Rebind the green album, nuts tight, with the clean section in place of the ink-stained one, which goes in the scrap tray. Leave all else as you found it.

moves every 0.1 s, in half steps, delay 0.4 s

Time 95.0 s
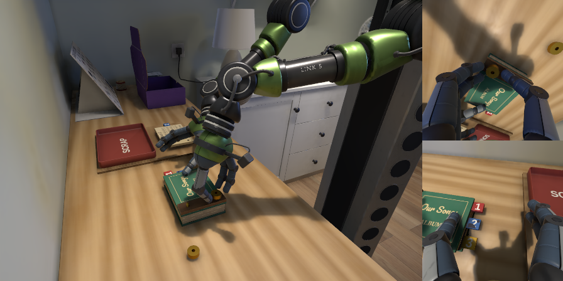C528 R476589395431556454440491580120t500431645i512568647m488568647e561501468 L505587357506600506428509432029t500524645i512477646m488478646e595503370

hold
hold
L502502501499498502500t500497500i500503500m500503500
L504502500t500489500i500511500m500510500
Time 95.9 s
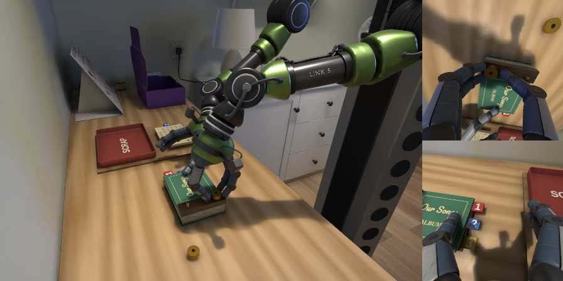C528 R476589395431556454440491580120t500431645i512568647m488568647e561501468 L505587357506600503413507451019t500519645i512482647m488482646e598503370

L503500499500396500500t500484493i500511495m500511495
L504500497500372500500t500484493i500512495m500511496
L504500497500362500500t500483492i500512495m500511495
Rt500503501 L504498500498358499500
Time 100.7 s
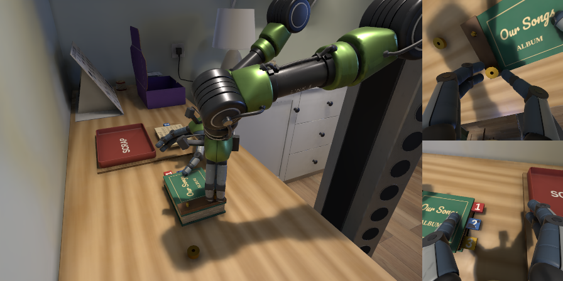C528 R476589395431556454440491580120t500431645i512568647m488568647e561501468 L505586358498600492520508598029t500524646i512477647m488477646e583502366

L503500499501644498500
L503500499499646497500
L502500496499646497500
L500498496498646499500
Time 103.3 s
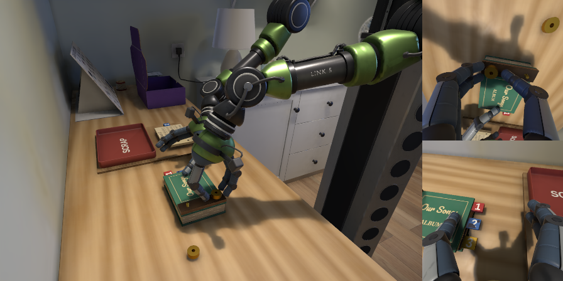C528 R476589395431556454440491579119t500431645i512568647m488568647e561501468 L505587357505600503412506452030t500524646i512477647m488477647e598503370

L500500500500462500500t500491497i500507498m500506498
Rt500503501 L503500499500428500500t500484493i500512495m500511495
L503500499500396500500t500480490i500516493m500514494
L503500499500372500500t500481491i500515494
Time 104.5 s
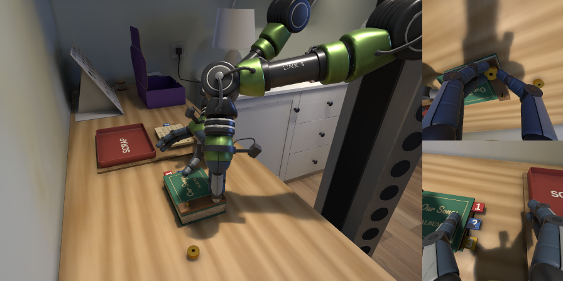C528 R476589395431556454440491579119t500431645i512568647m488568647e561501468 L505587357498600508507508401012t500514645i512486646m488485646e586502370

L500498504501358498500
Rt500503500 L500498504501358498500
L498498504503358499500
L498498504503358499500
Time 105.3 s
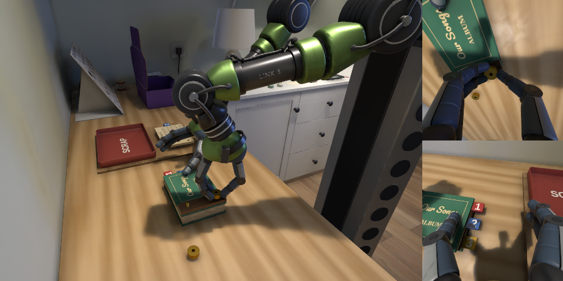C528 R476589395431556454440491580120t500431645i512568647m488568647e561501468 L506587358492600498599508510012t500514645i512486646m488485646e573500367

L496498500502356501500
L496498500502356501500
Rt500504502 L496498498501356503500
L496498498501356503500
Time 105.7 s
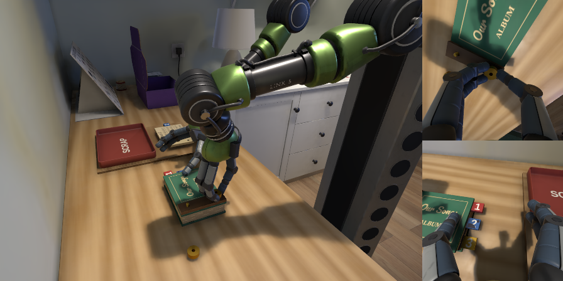C528 R476589395431556454440491580120t500430645i512568647m488568647e561501468 L506587358496600493562508578012t500514645i512486646m488485646e576500365

L497498496501356503500
L497498496501358503500
L499498497500362504500
L499498497500382504500
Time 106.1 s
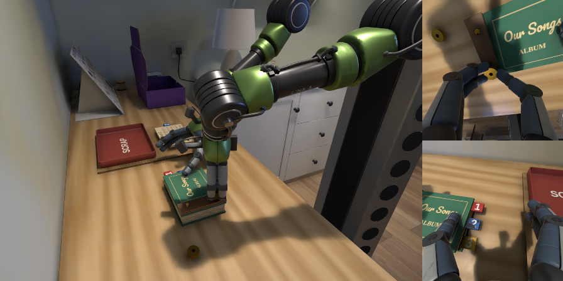C528 R476589395431556454440491580120t500430645i512568647m488568647e561501468 L505587358503600492487509599012t500514645i512486646m488485646e585502366

L499498497500410504500
Rt500504501 L501498498501444503500
hold
L500498500499490502500
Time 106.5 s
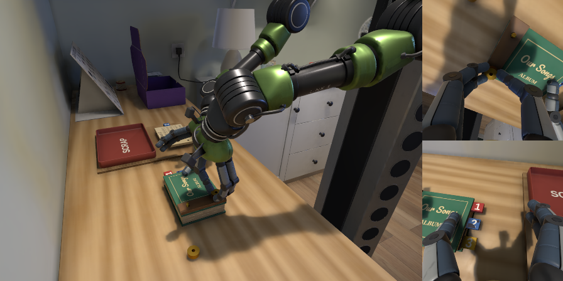C528 R476589395431556454440491579120t500430646i512568647m488568647e561501468 L505587358508600495421509560012t500515645i512486646m488485646e594503369

hold
hold
Lt500487495i500511495m500508497
hold
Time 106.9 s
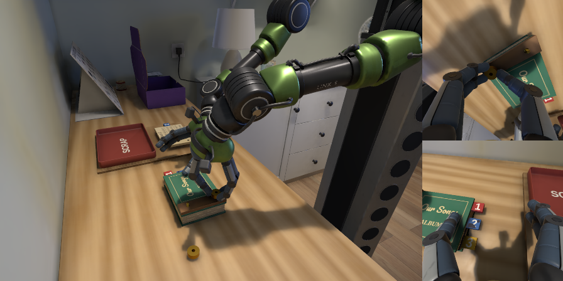C528 R476589395431556454440491579119t500431646i512568647m488568647e561501468 L504587357508600499403508524012t500514645i512486646m488485646e597503370

hold
Lt500487495i500511496
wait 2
L500496500500506500500t500493498i500506498m500504499
L500494500500518500500t500501500i500501500m500501500
L502492501500554500500t500501500i500499500m500499500
L503492504500592500500t500503500i500497500m500497500
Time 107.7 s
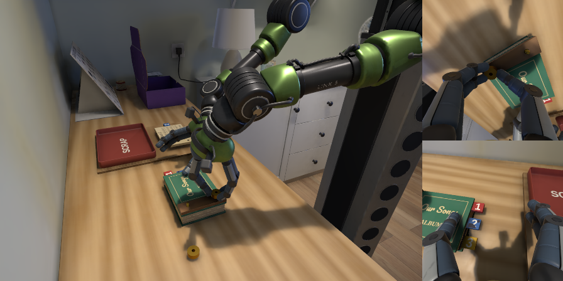C528 R476589395431556454440491579119t500431645i512568647m488568647e561501468 L504587357507600499403507523012t500515645i512485646m488485646e598503370

L503494504500622500500t500503499i500496499m500496499
L503498504500636500500t500506500i500494500m500493500
L501498503502642501500t500506500m500495500
L501498503502646501500i500496500
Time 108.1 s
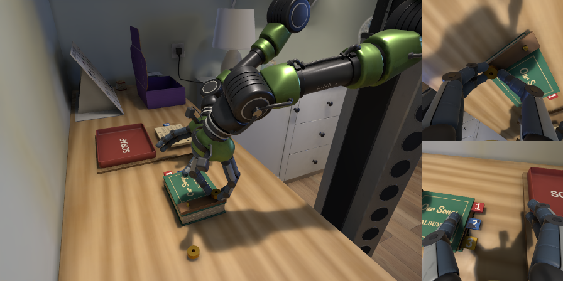C528 R476589395431556454440491579120t500431645i512568647m488568647e561501468 L505586357507600497408508538016t500517645i512484647m488484647e597503370

L501498503503646499500t500502500
L504500502501646498500
L504500500501646498500
L504500500501644498500
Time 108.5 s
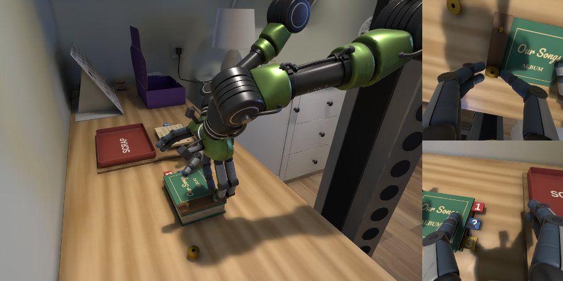C528 R476589395431556454440491580120t500431645i512568647m488568647e561501468 L505586358503600492459508591027t500523645i512479646m488478646e591503368

L503498499501644498500
L503498499501644498500
L504498497501644498500
L501498498501644498500
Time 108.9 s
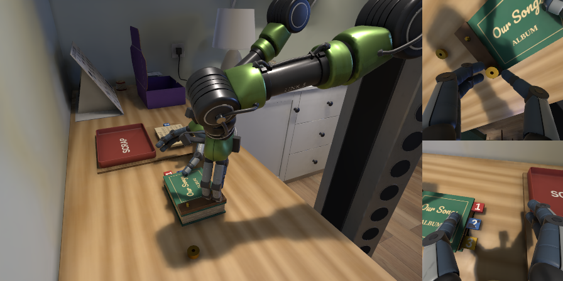C528 R476589395431556454440491579120t500431645i512568647m488568647e561501468 L505586358497600492539508592030t500524645i512477646m488477646e581501366

L503500499499646497500
L501500498498646499500
L501500498498646499500
L500498496498644499500
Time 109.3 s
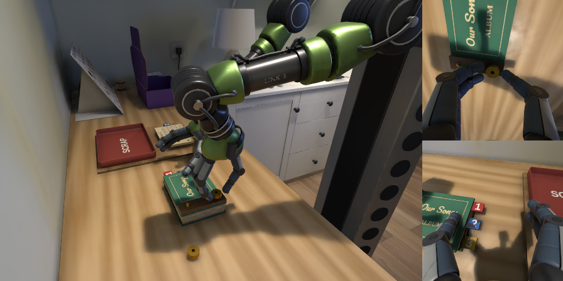C528 R476589395431556454440491579120t500431645i512568647m488568647e561501468 L506586357492600497593508534030t500524645i512477646m488477646e574500366

Rt500503502 L502498496498644499500
L499498497498646499500
L499500497498646499500
L498500499498646499500
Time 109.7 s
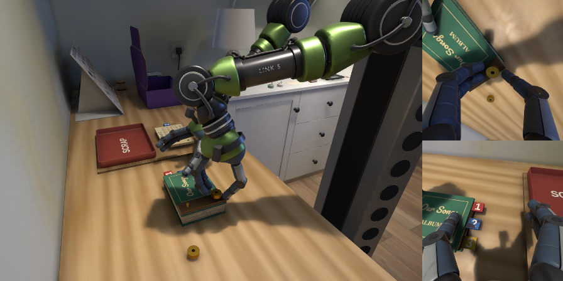C528 R476589395431556454440491579120t500431645i512568647m488568647e561501468 L505586357492600503589508455030t500524645i512477646m488477646e574500368

L498500499498644499500
L498500499498644499500
Rt500504501 L498500499499644502500
L497500501499642502500
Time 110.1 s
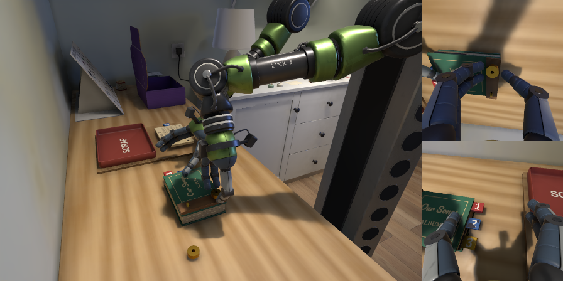C528 R476589395431556454440491579120t500431646i512568647m488568647e561501468 L505586357497600508528508404030t500524645i512477646m488477646e582502370

Rt500504500 L498502499499622502500
L496502498498594504500
Rt500503500 L496502498498558504500
hold
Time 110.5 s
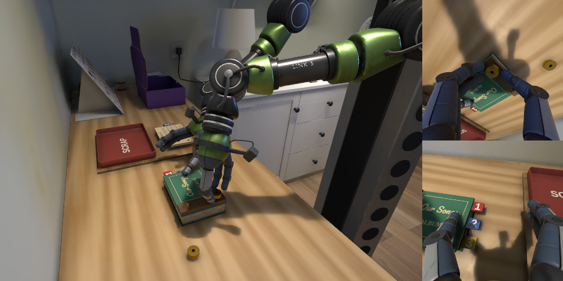C528 R476589395431556454440491579120t500431646i512568647m488568647e561501468 L505586357505600507449509414030t500524645i512477646m488477646e592503370

Rt500503501
hold
hold
Rt500503502
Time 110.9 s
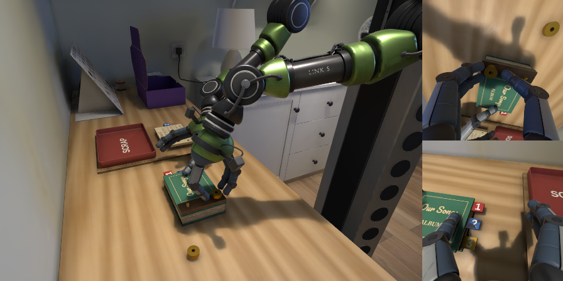C528 R476589395431556454440491580119t500431645i512568647m488568647e561501468 L504586357506600504414507450030t500524645i512477646m488477646e598503370

hold
hold
L502502501
hold
Rt500504501 L502502501
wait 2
L500502500t500493500i500507500m500507500
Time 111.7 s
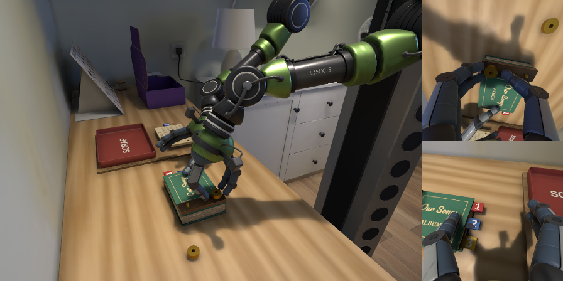C528 R476589395431556454440491580120t500431646i512568647m488568647e561501468 L504586357506600503413507452030t500524645i512477646m488477646e598503370

L500504500501498498500t500498500i500501500m500501500
L500504500501496498500t500493498i500505499m500505499
L500502500500492500500t500495500i500504500m500504500
L500500500500480500500t500496500
L501500498500462500500t500498501i500503501m500503501
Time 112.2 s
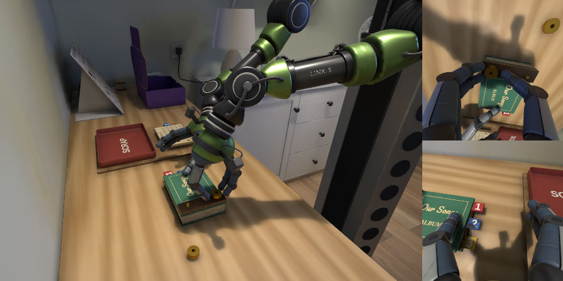C528 R476589395431556454440491579119t500431645i512568647m488568647e561501468 L505587357506600503413507452025t500522645i512480646m488480646e598503370

L501500498500428500500t500502500i500498500m500504500
L503500499500396500500t500498499i500502499m500502499
L503500499500372500500t500490496i500507497m500506497
L502500496500362500500t500487495i500509497m500506497
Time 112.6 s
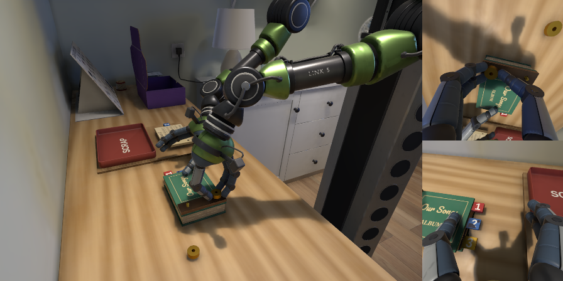C528 R476589395431556454440491579119t500431645i512568647m488568647e561501468 L505587357506600504416508446017t500517645i512483646m488483646e598503370

L504500497498358499500t500489496i500506498m500505498
Rt500503502 L504498500498358499500t500489496i500506498m500506498
L504498500498358499500t500488496i500508498m500508498
L504498502498358499500t500486495i500509497m500509497
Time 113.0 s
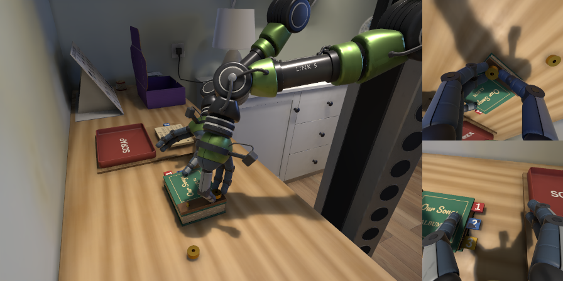C528 R476589395431556454440491579119t500431645i512568647m488568647e561501468 L505587357503600508458508409014t500517645i512485645m488485646e593503370

Rt500503501 L504498502499358497500t500484493i500511496m500510496
L503498504501358498500t500486495i500510497m500509497
L503498504501358498500t500485493i500511496m500510496
L502498505501358498500t500483492i500512495m500512495
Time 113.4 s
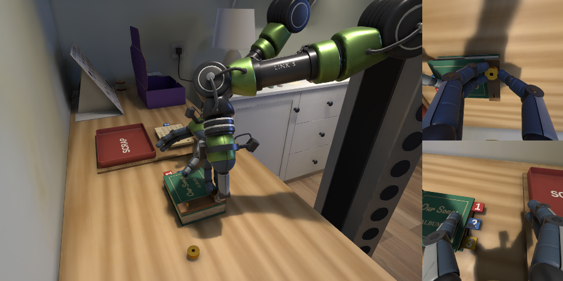C528 R476589395431556454440491579120t500431646i512568647m488568647e561501468 L505587357496600507536508407013t500516644i512485646m488486646e584502370

L500498504501358498500t500485494i500510496m500510496
L500498504501358498500t500484493i500512495m500511496
L498498504500358500500m500512496
Rt500503500 L498498504500358500500
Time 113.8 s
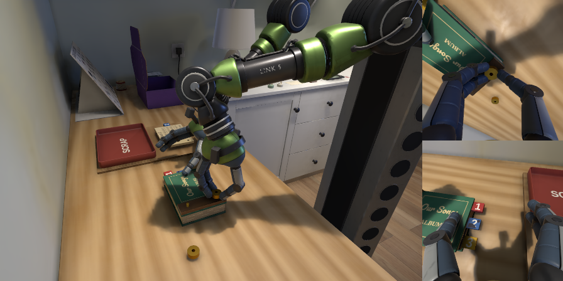C528 R476589395431556454440491579119t500431646i512568647m488568647e561501468 L506587357492600502592508461012t500515644i512486646m488486646e575500369

L498498504502358501500t500483493
L496498503502358501500
Rt500503501 L496498503502358501500
L495498502502358501500t500485494i500511496m500510496
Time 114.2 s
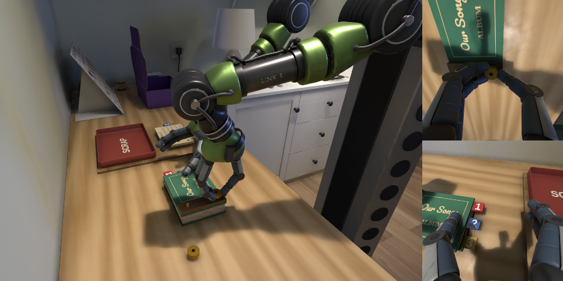C528 R476589395431556454440491579119t500431646i512568647m488568647e561501468 L506587358493600496592508539012t500515644i512486646m488486646e573500366

L496498500502358501500t500483492i500512495m500512495
L496498500502358501500t500486494i500510496m500510496
L496498500502358501500t500488495i500509497m500508497
L496498498500358500500t500486494i500510496m500510496
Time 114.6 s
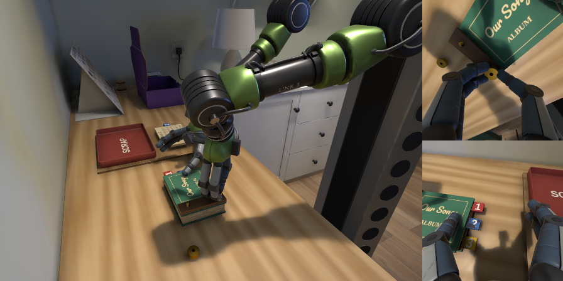C528 R476589395431556454440491580120t500431645i512568647m488568647e561501468 L505587358498600492536508593012t500515644i512486646m488486646e578501365

Rt500503502 L496498498499358502500t500484493i500511495m500511495
L497498496499362502500t500486494i500510496m500510496
L496498498501384503500t500484493i500512495m500511495
L498498499501412503500m500512495
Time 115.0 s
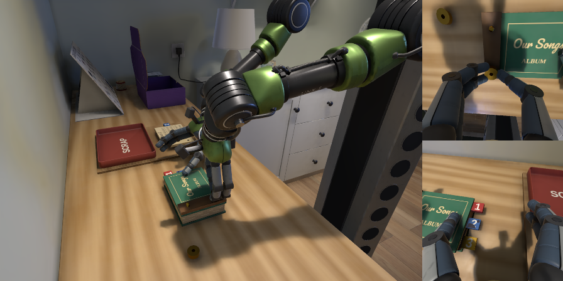C528 R476589395431556454440491580120t500431645i512568647m488568647e561501468 L505587358504600493458508591012t500515644i512486646m488486646e587502367

L498498499501446503500t500486494i500510496m500510496
Lt500489496i500508497m500508497
hold
Rt500503501
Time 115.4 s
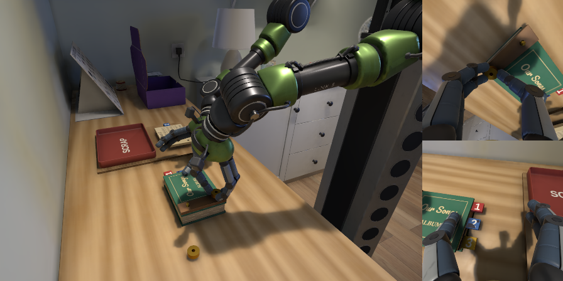C528 R476589395431556454440491580120t500430646i512568647m488568647e561501468 L505587358508600497409508540012t500515644i512486645m488486646e596503369

hold
hold
L500496500500506500500t500495498i500505498m500504498
L500494500500518500500t500501500i500501500m500501500
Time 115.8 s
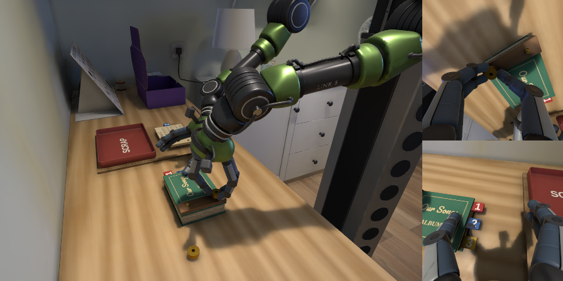C528 R476589395431556454440491579120t500431646i512568647m488568647e561501468 L504587358507600499403507523012t500515644i512485646m488485646e598503370

Rt500503500 L502494501500554500500t500502500i500499500m500499500
L501494503500592500500t500502500i500497500m500497500
L503496504500622500500t500503500i500496500m500496500
L503496504500638500500t500505500i500495500m500494500
L503498504502644501500t500506500i500496500
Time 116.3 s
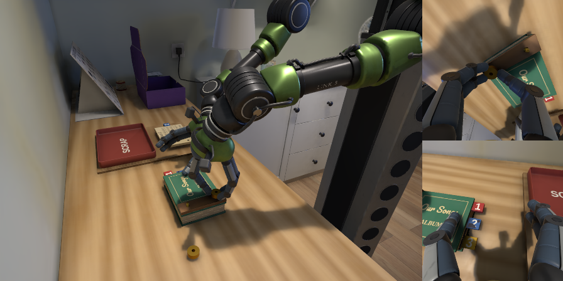C528 R476589395431556454440491579119t500431646i512568647m488568647e561501468 L505587358507600498404508529015t500516645i512484646m488484646e598503370

L501498503502646501500t500504500i500497500
Rt500503502 L504500502502646501500
L504498502501644498500i500498500
L504498500501644498500
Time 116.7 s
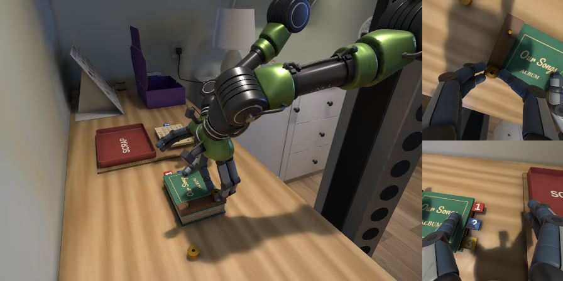C528 R476589395431556454440491580120t500431645i512568647m488568647e561500468 L505586358505600493442509581024t500521645i512480646m488480646e593503369

L503498499501644498500
L503500499501646498500
L503500499501646498500
L504500500501644498500
